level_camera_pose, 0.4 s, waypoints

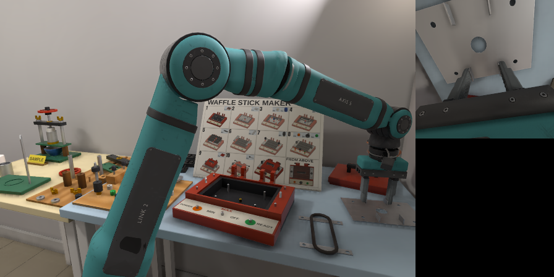R 477 356 681, 0 100 0, -97 0 23, 54. Camera 368, -1 24 97, 100 2 0
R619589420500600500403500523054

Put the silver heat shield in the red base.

R609573418499600500404499528030
